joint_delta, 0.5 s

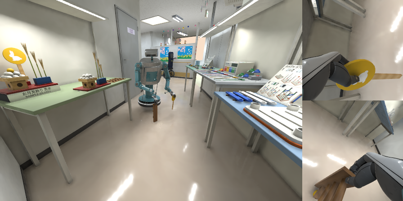R joints 34 8 -47 79 -16 -49 40, 531 -47 335, 2 -6 -100, 97 26 0, 7, tips 15 32 125, 22 53 125, 5 55 125. L joints -2 27 -24 101 -38 -73 68, 338 381 337, -22 43 -88, -87 -49 -2, 4, tips 15 -35 124, 21 -53 126, 4 -54 125. Torso joints 20. Base. Camera 2068 -576 1036, -89 26 -37, 29 96 -1

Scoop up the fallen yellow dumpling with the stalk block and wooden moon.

R500500500502501498499493t502519494i499489495m500494497 L500500500501500499500496t500485495i499510496m500505498 B472491500
